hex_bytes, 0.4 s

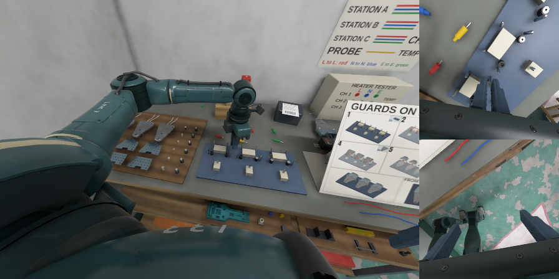R 434 346 36, 0 100 0, 87 0 -49, 110. L 95 384 383, 0 100 1, 21 1 -98, 9. Base. Head 29 43. Camera 455, 0 68 73, 100 0 0

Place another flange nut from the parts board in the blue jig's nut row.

8008008008008008000009538EF8CA800800800EEA800800800800800
